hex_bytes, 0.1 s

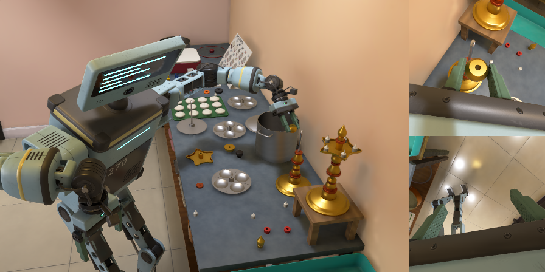R -266 787 727, 0 100 0, -55 0 -84, 110. L 371 879 1440, 34 68 -65, -89 1 -46, 37. Base. Camera 1169, 0 54 84, 100 0 0

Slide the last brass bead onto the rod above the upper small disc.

8008008008008008000007F57E87FE800800800BF3800800800
